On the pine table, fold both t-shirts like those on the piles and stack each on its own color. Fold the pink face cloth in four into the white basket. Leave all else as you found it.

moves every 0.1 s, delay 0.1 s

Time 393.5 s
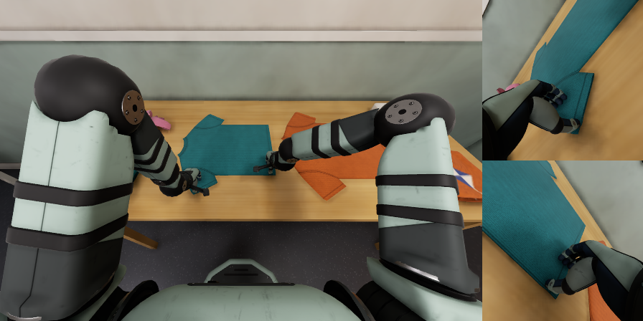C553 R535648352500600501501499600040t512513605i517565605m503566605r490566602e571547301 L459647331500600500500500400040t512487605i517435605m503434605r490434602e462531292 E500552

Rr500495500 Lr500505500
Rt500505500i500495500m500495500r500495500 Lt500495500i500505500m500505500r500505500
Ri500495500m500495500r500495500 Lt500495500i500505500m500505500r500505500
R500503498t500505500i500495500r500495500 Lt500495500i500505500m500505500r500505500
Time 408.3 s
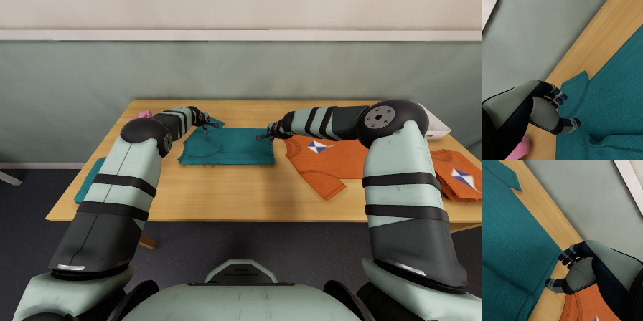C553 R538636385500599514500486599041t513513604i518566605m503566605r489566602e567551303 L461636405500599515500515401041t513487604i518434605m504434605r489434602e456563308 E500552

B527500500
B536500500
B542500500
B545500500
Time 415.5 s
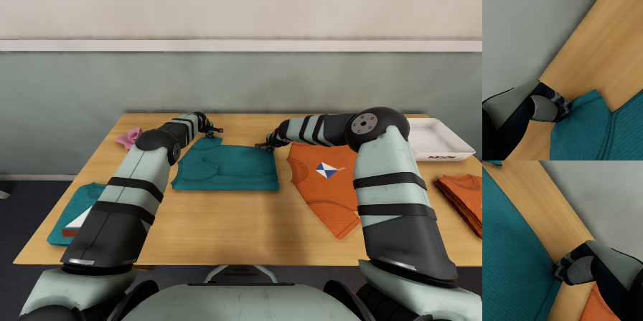C553 R537648378500600500500500600000t511534604i518540605m503541605r489538602e565556306 L465647401500600501500501400000t511461603i518459605m504463604r489462602e458572309 E500552

hold
Ri496474483 Lm501510494
hold
L500505498
R501503499 Lt508464473
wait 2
L499505498
Lt508467475i495528483
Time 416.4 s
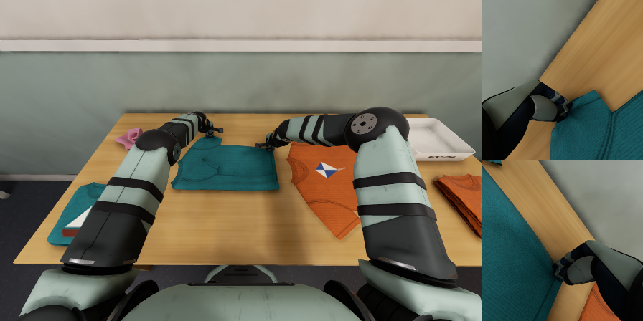C553 R537648379500600500500500600000t511534604i518540605m503541605r489538602e565556306 L465647401500600501500501400000t511457601i519457606m503462604r489462602e458572309 E500552

hold
L500505498
R501502498 L500501497
R501500498 L500497497
R501497498 L500489495499500501500t507473478
R501494496 L500479493t507476481i497520487
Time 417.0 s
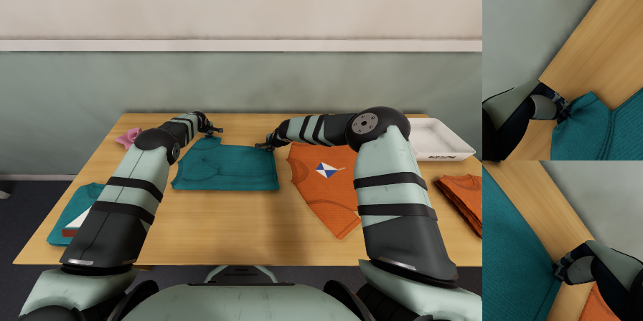C553 R537648378500600500500500600000t511534604i518540605m503541605r489538602e566555304 L465646399500600499500499400000t511449598i517465603m503462604r489462602e458569308 E500552

R501492495 L500474490t507477482
R501491494502501499500 L500474486501500500500
R500492494503500499500 L500476482502500500500
R499493494503500500500 L499477479503500500500
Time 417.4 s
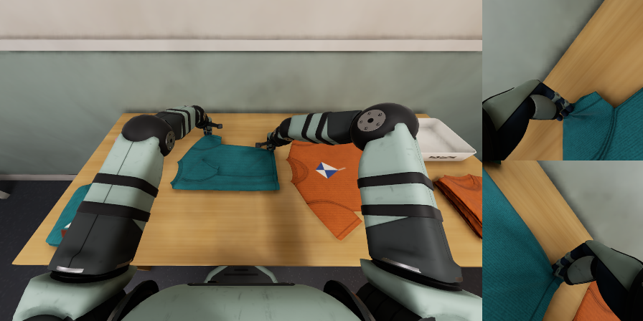C553 R538645376501600501501499600000t511535604i518540605m503541605r489538602e567552303 L464637396500600501500501400000t511448597i517464603m503463603r489462602e459555305 E500552

R500494494503500500500 L499481477503500500500
R500494493503500500500 L500484476503500500500t507479483
R500495493503500500500 L500486474503500500500
R500496492503500500500 L500487473503500500500
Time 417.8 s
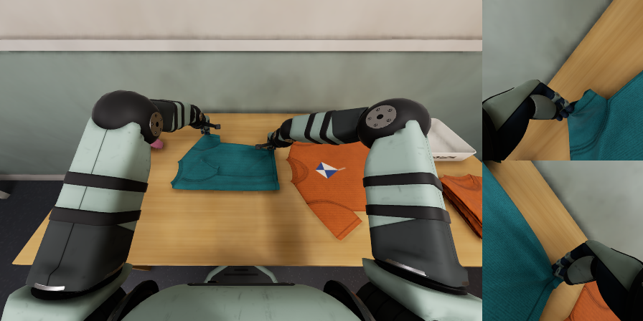C553 R538643374501600505500495600000t511535604i518540605m503541605r489538602e568549302 L464629387500600505500505400000t511447597i517464603m504466602r489462602e460541299 E500552

R500496492504500500500 L499489472503500500500
R500496491504500500500 L499490471504500500500
R500497491504500500500 L499492471504500500500
R500498492504500500500 L499495471503500500500
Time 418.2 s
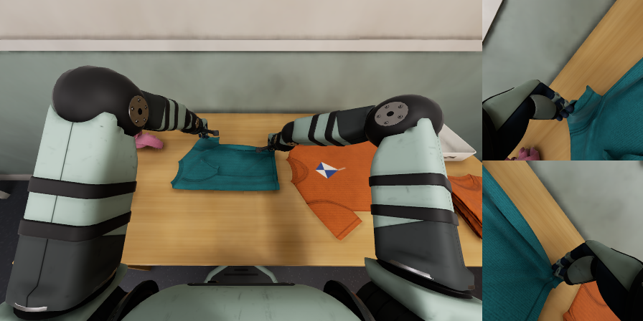C553 R538641371501599511500489599000t511535604i518540605m503541605r489538602e570547301 L464625376500599511500511401000t511447597i517464603m504466602r489462602e461532292 E500552

R500499492504500500500 L499499472503501500500
R500500492504500500500 L499503472503501500500
R500501492503500500500 L499507472503500500500
R500502492503500500500m502485491 L499510472504500500500
